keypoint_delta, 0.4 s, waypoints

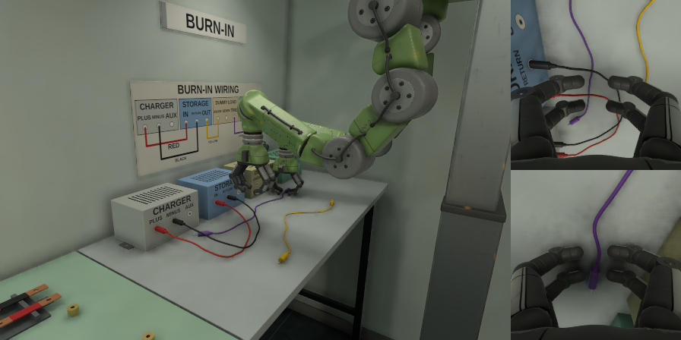R 118 398 1147, 0 100 0, -95 0 30, 28, tips 18 -22 130, 18 22 130, -18 21 131, -18 -22 131. L -6 306 899, 0 100 0, 86 0 -51, 27, tips 19 22 131, 18 -22 130, -18 -22 131, -18 22 130. Base. Camera 397, 0 25 97, 100 -1 0

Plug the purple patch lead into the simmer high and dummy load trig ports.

R501504499496500502504500499t500502500i500497500m500497500r500503500 L500500500496500502504500497t500500500i500500500m500499500r500501501 B500500500
